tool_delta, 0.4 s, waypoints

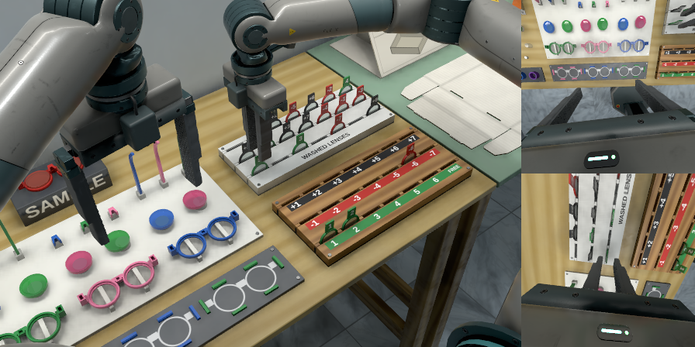R -37 709 787, 1 100 -1, 57 -1 -82, 26. L -165 508 472, 0 100 0, 75 0 66, 128. Base. Camera 771, -3 70 71, 100 5 0

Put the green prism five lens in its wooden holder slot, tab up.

R499497526501500500500 L500501499 B500500500
